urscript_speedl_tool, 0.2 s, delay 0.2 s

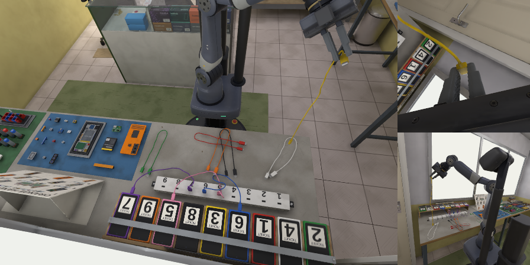R 324 363 444, 35 56 -75, 72 -68 -17, 15. Base. Camera 908, -7 84 54, 100 8 0

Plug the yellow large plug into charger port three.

speedl(in_tool([-0.040, -0.123, -0.040, 0.25, -0.19, 0.78]), a=5)
rq_move(255)
set_base([0.000, 0.000, 0.00])
